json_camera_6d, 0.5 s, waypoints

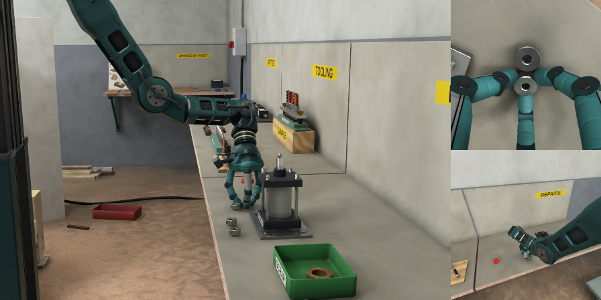R 54 140 1421, 0 98 19, -9 -19 98, 20, tips 0 -19 152, 16 9 152, -16 9 152. Base. Camera 433, -1 -98 -20
{"arm": {"position": [0.054, 0.140, 1.421], "rotation": [-0.996, 0.019, -0.091, -0.093, -0.193, 0.977], "gripper": 0.020, "thumb": [0.000, -0.019, 0.152], "index": [0.016, 0.009, 0.152], "middle": [-0.016, 0.009, 0.152]}, "base": [0.000, 0.000, 0.000]}

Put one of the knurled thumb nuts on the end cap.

{"arm": {"position": [0.056, 0.103, 1.408], "rotation": [-0.996, 0.020, -0.087, -0.089, -0.194, 0.977], "gripper": 0.005, "thumb": [0.000, -0.008, 0.148], "index": [0.002, 0.001, 0.145], "middle": [-0.002, 0.001, 0.145]}, "base": [0.000, 0.000, 0.000]}
